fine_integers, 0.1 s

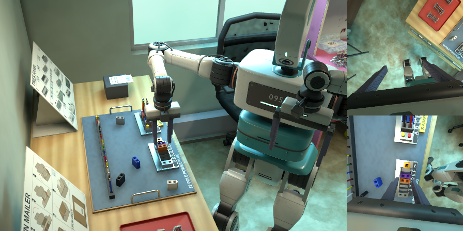R 272 -377 88, 0 0 -100, -70 71 0, 45. L 349 130 314, 0 0 -100, 0 -100 0, 128. Base. Camera 1253 233 1035, -71 -40 -58, -51 86 2
27199,-37746,8832,-11950,29018,-45,4521,34899,12967,31423,31407,17,6,12800,0,0,0

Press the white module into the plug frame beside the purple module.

31326,-33952,9080,-11233,29299,-54,5121,34963,12974,31398,31403,16,-6,12800,-21,-2,3
